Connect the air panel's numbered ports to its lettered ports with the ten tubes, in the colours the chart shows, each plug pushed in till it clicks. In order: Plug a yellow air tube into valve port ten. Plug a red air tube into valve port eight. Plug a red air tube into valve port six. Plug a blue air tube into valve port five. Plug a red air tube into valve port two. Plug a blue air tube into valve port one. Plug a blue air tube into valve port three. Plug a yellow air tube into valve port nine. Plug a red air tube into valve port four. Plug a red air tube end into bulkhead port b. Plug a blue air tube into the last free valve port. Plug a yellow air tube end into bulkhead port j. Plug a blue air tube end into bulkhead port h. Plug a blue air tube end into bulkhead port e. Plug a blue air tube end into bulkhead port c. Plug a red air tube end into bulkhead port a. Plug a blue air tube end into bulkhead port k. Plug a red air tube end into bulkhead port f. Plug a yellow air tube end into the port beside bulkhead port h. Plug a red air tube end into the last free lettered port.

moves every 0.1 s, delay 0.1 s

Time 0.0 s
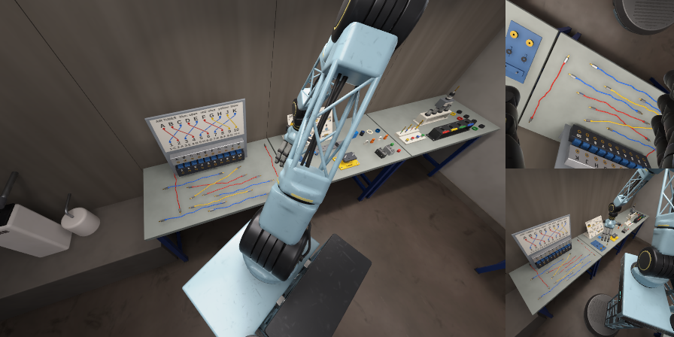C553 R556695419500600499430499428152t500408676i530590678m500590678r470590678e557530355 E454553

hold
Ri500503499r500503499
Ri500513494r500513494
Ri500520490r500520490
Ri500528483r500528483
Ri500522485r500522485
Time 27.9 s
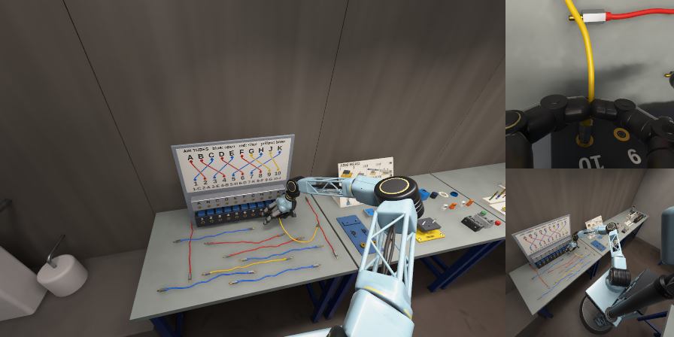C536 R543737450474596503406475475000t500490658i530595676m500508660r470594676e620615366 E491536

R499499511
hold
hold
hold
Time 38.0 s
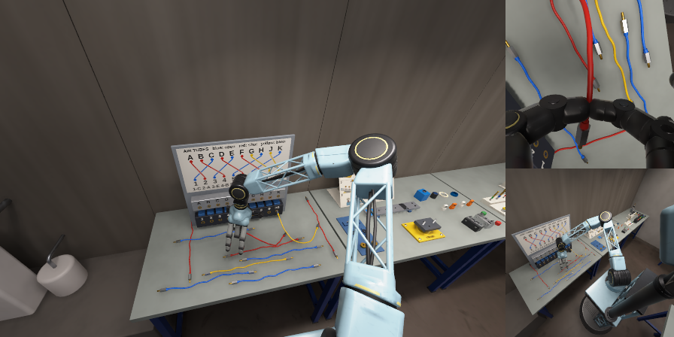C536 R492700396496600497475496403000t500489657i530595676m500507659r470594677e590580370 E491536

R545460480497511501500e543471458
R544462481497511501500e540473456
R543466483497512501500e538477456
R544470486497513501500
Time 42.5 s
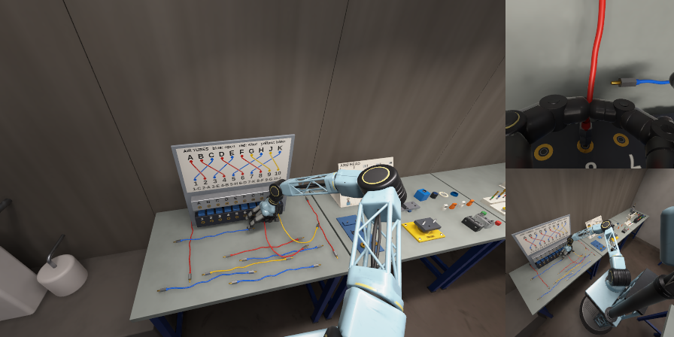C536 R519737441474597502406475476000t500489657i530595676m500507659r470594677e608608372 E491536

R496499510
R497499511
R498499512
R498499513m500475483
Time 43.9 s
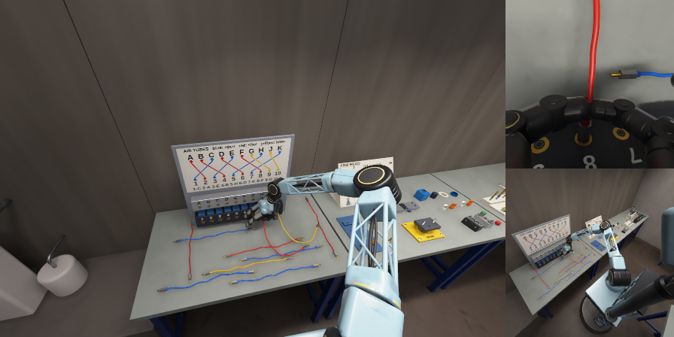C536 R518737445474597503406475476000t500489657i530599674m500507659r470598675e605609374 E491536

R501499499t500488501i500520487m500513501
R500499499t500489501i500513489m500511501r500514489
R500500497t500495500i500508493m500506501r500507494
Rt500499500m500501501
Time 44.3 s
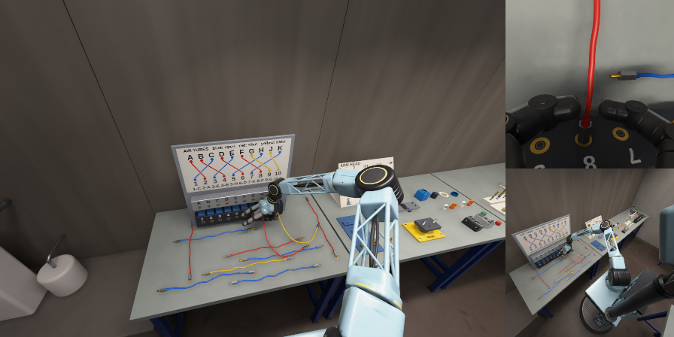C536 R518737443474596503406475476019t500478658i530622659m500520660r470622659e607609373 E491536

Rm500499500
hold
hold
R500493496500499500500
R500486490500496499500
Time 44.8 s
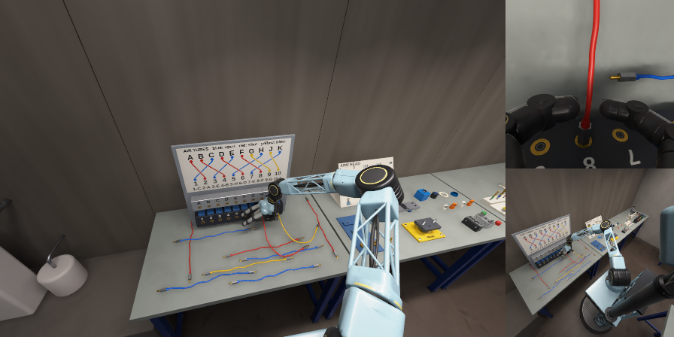C536 R518737443474597503406475476019t500478658i530624657m500520660r470625656e607609373 E491536

R496480475500487498500
R491482460500477496500e503484494
R487491452501470495500e499488497
R484501449501465494500e493493502
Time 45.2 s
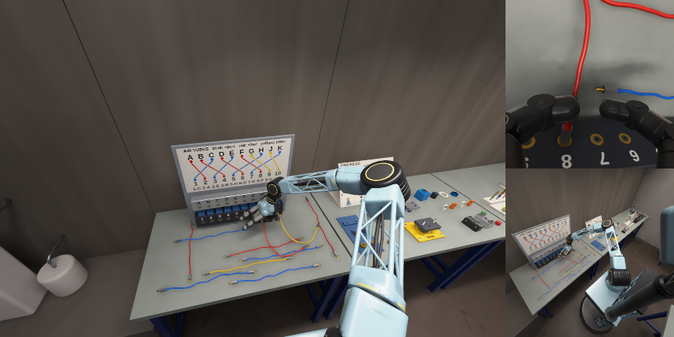C536 R517730433477597499412478458019t500478658i530624657m500520660r470625656e608602370 E491536

R480506450501463493500e485496507
R475505455502462494500e478496510
R469502460503462494500e472495512
R463498466504463495500e467493513
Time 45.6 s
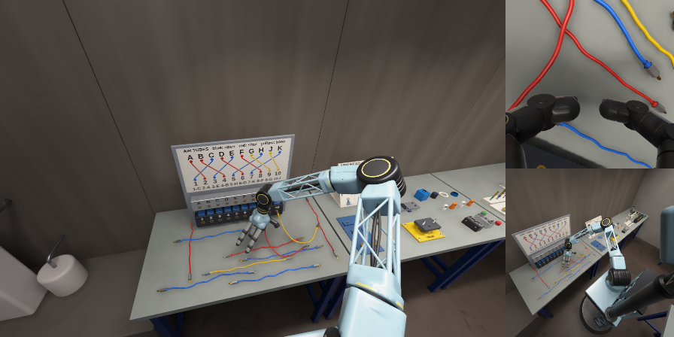C536 R509731412488599492444487418019t500478658i530624657m500520660r470625656e603599372 E491536

R457493472505463496500e462493514
R454490476505464497500e459494513
R455488481505467497500e461494511
R459488486504472498500e465496509
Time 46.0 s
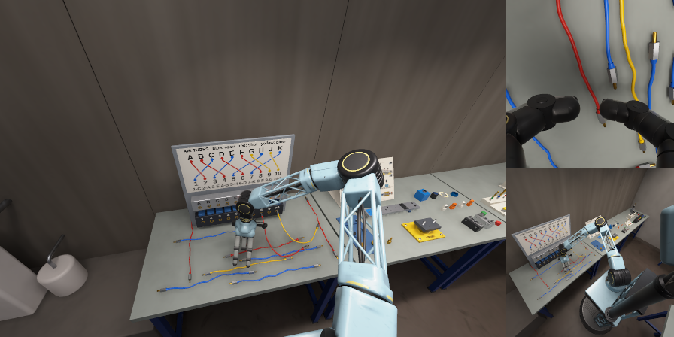C536 R492728400497600496496496400019t500478658i530624657m500520660r470625656e588596378 E491536

R470490492503481499500e475497506
R481494496502488500500
R492497499
hold
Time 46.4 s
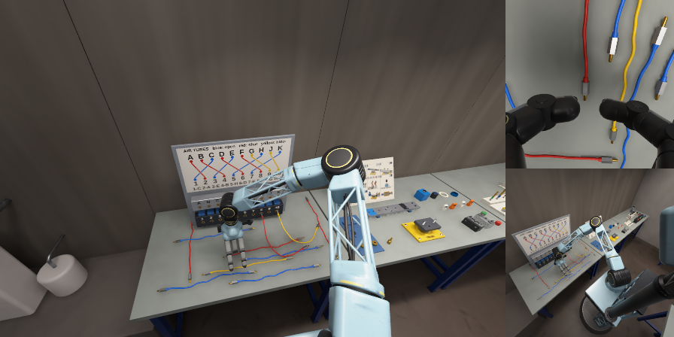C536 R479724396500600500527500404019t500478658i530624657m500520660r470625656e576595380 E491536

R500500500
hold
R500501500
R502506501
R503514502500499500500
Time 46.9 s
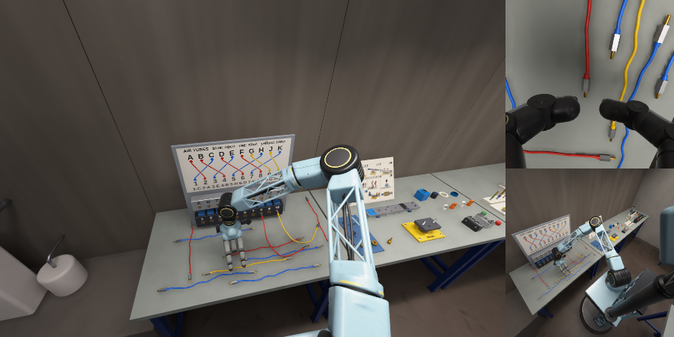C536 R478724396500600500528500404019t500478658i530624657m500520660r470625656e576595380 E491536

R504526503e499518506
R504537503500499500500e498525508
R505543503e497528508
R504541503e496527507
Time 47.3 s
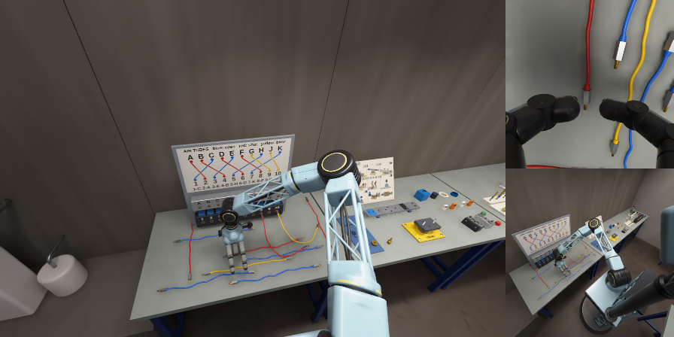C536 R480735397500600500529500404019t500478658i530624657m500520660r470625656e575602383 E491536

R503534502e497521505
R502526501501499500500e496517504
R501517500
R500511500
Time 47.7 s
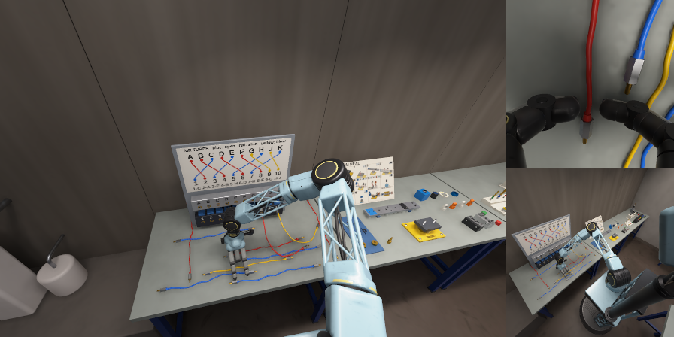C536 R481750398500600500530500405019t500478658i530624657m500520660r470625656e573612385 E491536

R500505500r500498502
R500503499r500498502
hold
Rr500497503
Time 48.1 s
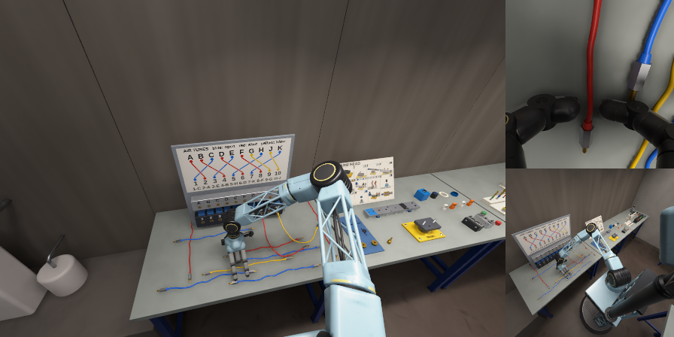C536 R481752398500600500530500405019t500478658i530625656m500520660r470628654e573614386 E491536

Rt500501500m500499500r500496504
Rt500504500m500495500r500497503
hold
Rt500504500
Rt500503501m500496501
Rt500503501m500496501
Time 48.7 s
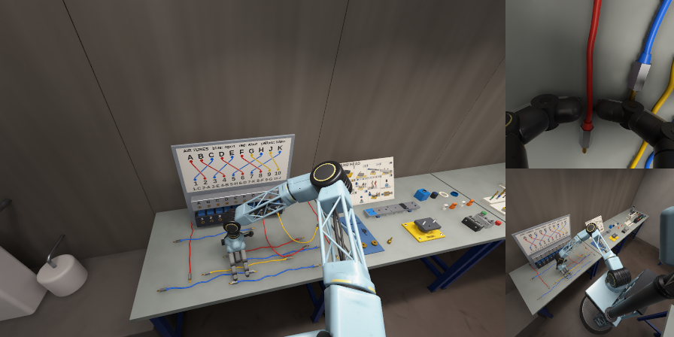C536 R481752398500600499530499405011t500482657i530625656m500515659r470628654e573614386 E491536

Rt500503500m500496500
Rt500504500m500495500
Rt500504500m500495500
Rt500504500
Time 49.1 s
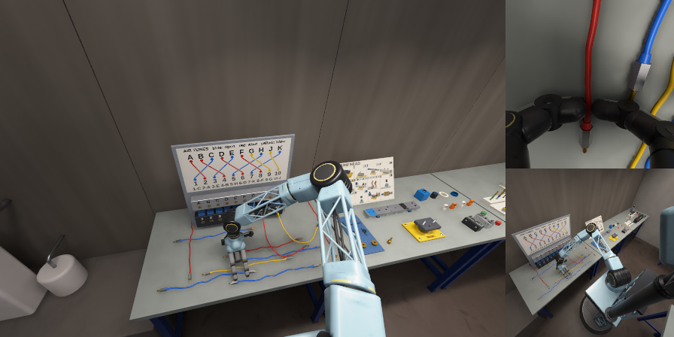C536 R481752398500600500530499405003t500485658i530625656m500511660r470628654e573614386 E491536

Rt500504500m500495500
Rt500505500m500495500
Rt500503498i500499501m500494497r500496504
Rt500510494i500495505m500483490r500493506
Rt500516489i500493506m500474482
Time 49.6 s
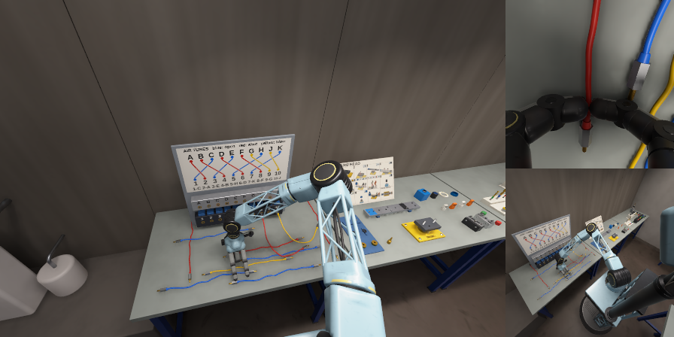C536 R481752398500600500530500405000t500486659i530625657m500510661r470627655e573613386 E491536

Rt500517489i500493506m500473481r500492507
Rt500517489i500492506
Ri500492506
hold
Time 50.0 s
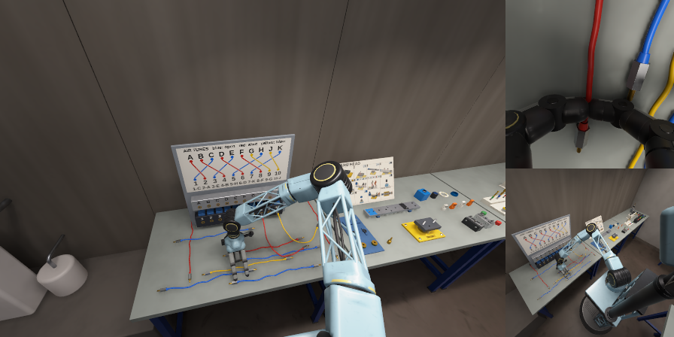C536 R481752398500600499530498405000t500488657i530619662m500506659r470626655e573614386 E491536

Ri500492506r500493506
Rr500493506
Ri500492506m500475482
R500503501503500501500r500493506
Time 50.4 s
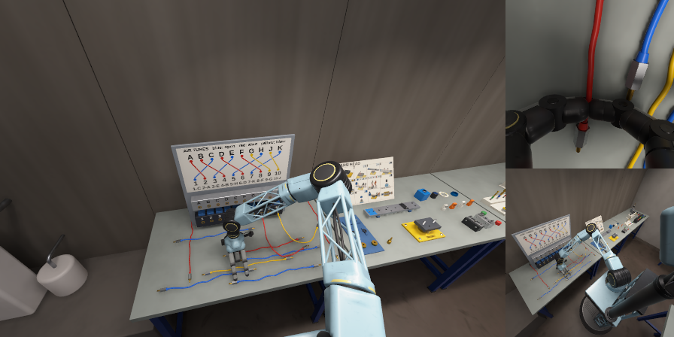C536 R481752398501600498530498405000t500488657i530617663m500506659r470625656e572614386 E491536

R500502501
R500500501t500517489
R500497501i500492506r500493506
R500492501i500492506r500493506
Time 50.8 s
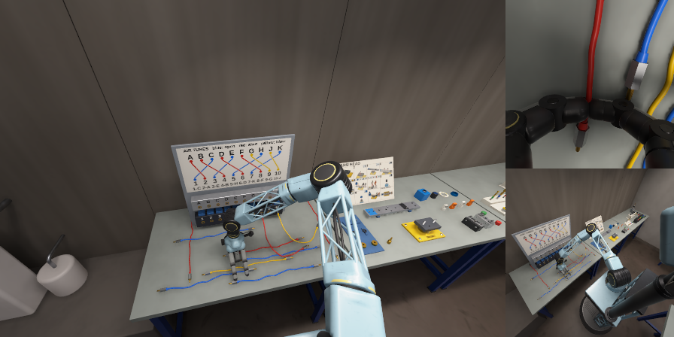C536 R481752398501600498530498405000t500488657i530616664m500506659r470624657e573614386 E491536

R500487501i500492505r500492506
R500483500r500492506e505487497
R500482500r500492506e506489497
R500485500i500495503r500492505
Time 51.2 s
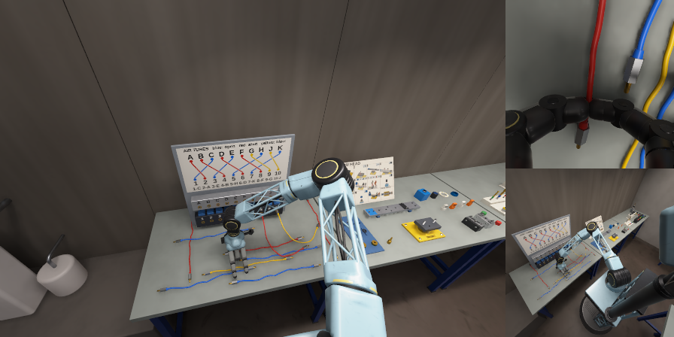C536 R481747398500600500530500405000t500488658i530606671m500506659r470615664e574610385 E491536

R500490500i500493504r500492505
R500495500r500492505
Rr500492505
Ri500498501r500492505
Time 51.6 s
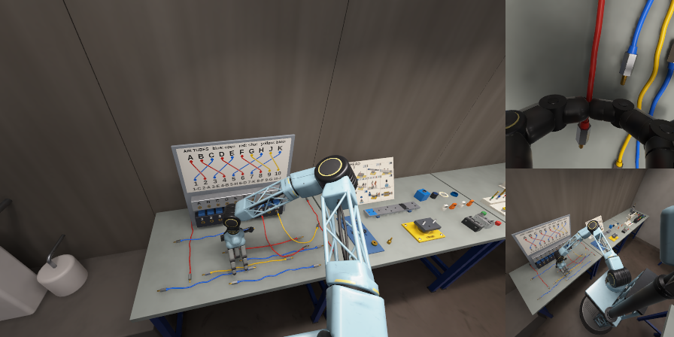C536 R481742398500600501530501405000t500488658i530601674m500506659r470606671e575607384 E491536

Rr500494503
R501497500500501500500i500498500
R504491501499502500500
R513484505499507500500i500498501r500498501
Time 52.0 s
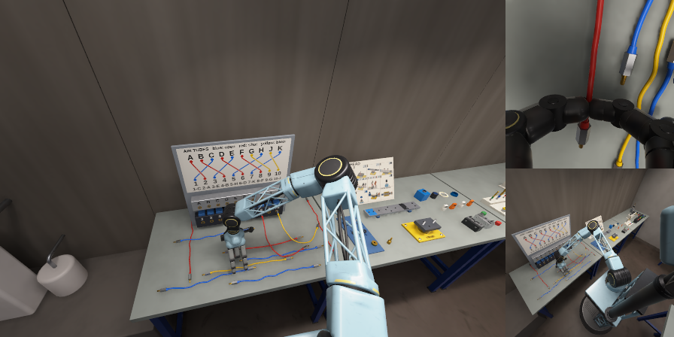C536 R481742398500600501530501405000t500488658i530598675m500506659r470598675e575606384 E491536

R528479511498515500500i500497501r500497501e528486489
R542477516496523501500e542485484
R553478520495529502500e549487480
R555481522495532502500e549488478
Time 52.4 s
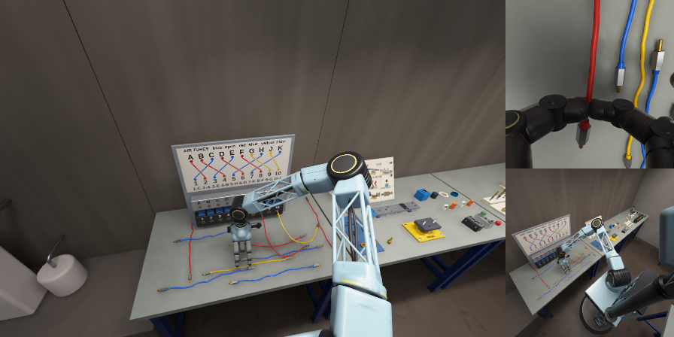C536 R492734402499600498510498400000t500488658i530595676m500506659r470595676e586600379 E491536

R551485522494533503500e543493479
R541489520494534503500e536494481
R528493518495535504500e525497486
R510497515496535504500e514499492
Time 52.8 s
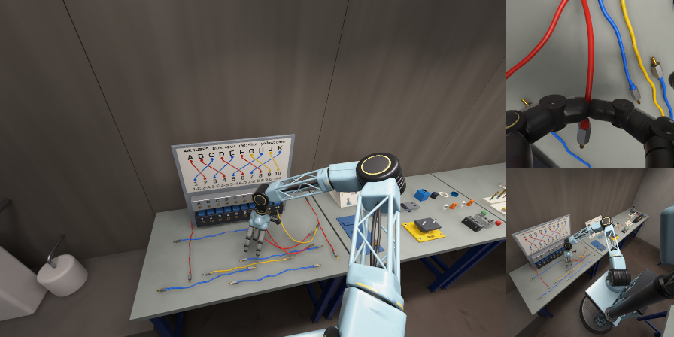C536 R513727411492599492461489408000t500488658i530594676m500506659r470594676e604596370 E491536

R493501511497535505500e503499498
R478506510498535505500e491500505
R467510512498535506500e480501511
R463515516499531506500e475504514
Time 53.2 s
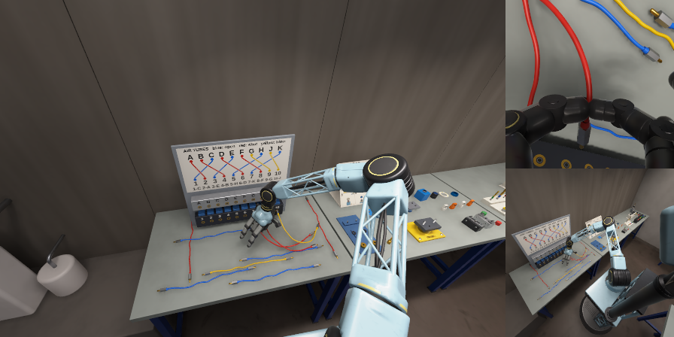C536 R511727417481598494421482441000t500488658i530594676m500506659r470594676e606596369 E491536

R467517524500524504500e473510516
R477516525501515503500
R487512520501507502500
R495507512501502501500
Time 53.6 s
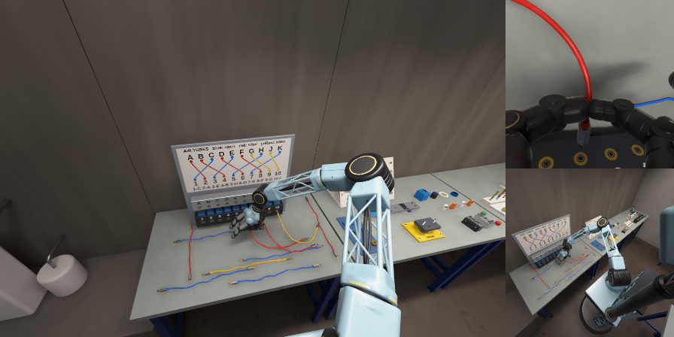C536 R498734426475597501406476474000t500488658i530594676m500506659r470594676e596600375 E491536

R499503505
R499501501
hold
hold
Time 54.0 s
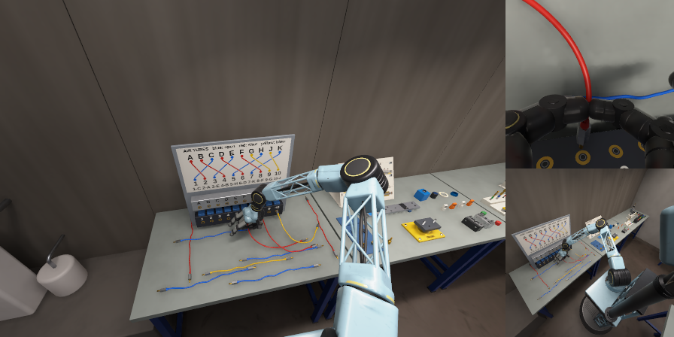C536 R496736429474597502406475476000t500488658i530594676m500506659r470594676e594602377 E491536

hold
R499499504
R497498507
R496498508
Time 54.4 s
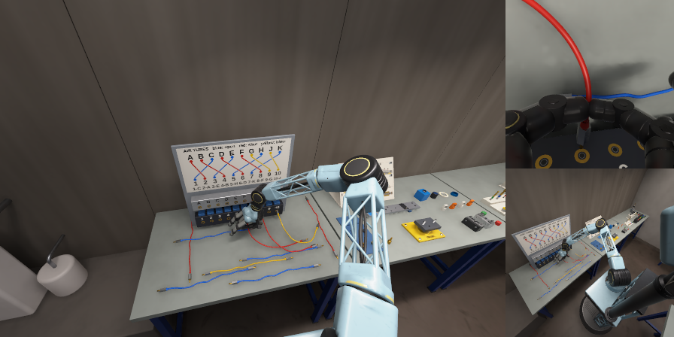C536 R496736430474597502406475476000t500488658i530594676m500506659r470594676e594602377 E491536

R497498508
R497501509
R497504508
R498504507
